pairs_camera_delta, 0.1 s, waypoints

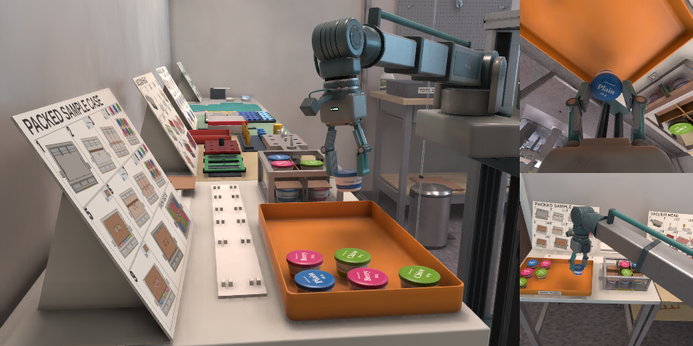R 159 -9 893, 10 98 15, -73 -3 68, 53. Camera 328, 0 -97 -24

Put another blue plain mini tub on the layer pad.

position x=-20 y=-36 z=+63 rotation rx=+1.2 ry=+0.2 rz=+0.9 grip=-3
